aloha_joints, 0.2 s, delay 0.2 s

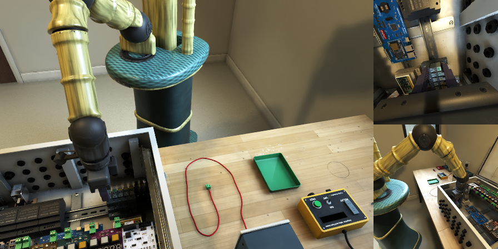R joints -15 52 20 94 -25 38 -88, 537 250 105, 1 1 -100, -70 -72 -1, 35. Torso joints 708. Camera 797 639 746, -64 -36 -68, -51 86 3
[-0.260, 0.907, 0.345, 1.635, -0.445, 0.667, -1.534, 0.32, 0.708]

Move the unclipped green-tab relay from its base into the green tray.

[-0.269, 0.931, 0.333, 1.630, -0.451, 0.646, -1.521, 0.32, 0.708]
